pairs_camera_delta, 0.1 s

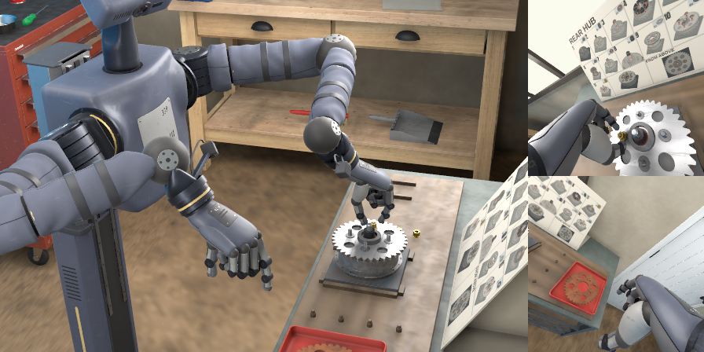R -39 158 1229, 4 88 48, 91 17 -39, 56, tips 15 -1 125, 15 95 126, 6 44 74, -10 40 65, -22 39 59. L 226 88 1608, 4 88 48, -99 10 -11, 11, tips 15 -29 124, 15 -65 125, 6 -44 74, -10 -40 66, -21 -39 59. Base. Camera 1826, -4 -88 -48

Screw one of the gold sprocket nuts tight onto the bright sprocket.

R: position x=+0 y=+0 z=+0 grip=+1 index index_x=+0 index_y=+0 index_z=+0 middle middle_x=+0 middle_y=+0 middle_z=-1 ring ring_x=+0 ring_y=+0 ring_z=+0 little little_x=+1 little_y=+0 little_z=+0 | L: position x=+0 y=+5 z=+2 rotation rx=+0.0 ry=+0.4 rz=+0.2 grip=-6 thumb thumb_x=+0 thumb_y=-4 thumb_z=+0 index index_x=+0 index_y=+5 index_z=+0 middle middle_x=+0 middle_y=+0 middle_z=+0 ring ring_x=+0 ring_y=+0 ring_z=+0 little little_x=-1 little_y=+0 little_z=+0 | base forward=+0 left=+0 turn_left=+0.0
